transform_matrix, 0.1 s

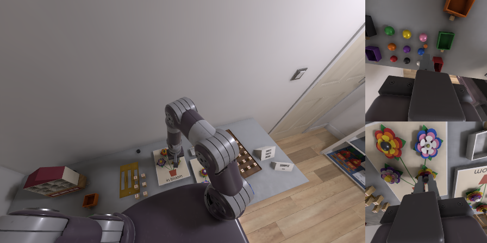R 364 -85 65, -1 0 -100, -3 -100 0, 14. L 161 492 113, 1 0 -100, -1 -100 0, 0. Base. Head -17 50. Camera 14 -20 867, 62 -19 -76, -30 -96 0
right matrix: 1.000 -0.027 -0.007 0.364 -0.027 -1.000 -0.003 -0.085 -0.007 0.003 -1.000 0.065; gripper: 0.014
left matrix: 1.000 -0.006 0.005 0.161 -0.006 -1.000 0.004 0.492 0.005 -0.004 -1.000 0.113; gripper: 0.000
base: 0.000 0.000 0.000
head: -0.300 0.869

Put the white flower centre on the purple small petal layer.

right matrix: 1.000 -0.027 -0.007 0.365 -0.027 -1.000 -0.003 -0.085 -0.007 0.003 -1.000 0.063; gripper: 0.029
left matrix: 1.000 -0.006 0.004 0.162 -0.006 -1.000 0.004 0.492 0.004 -0.004 -1.000 0.113
head: -0.298 0.869
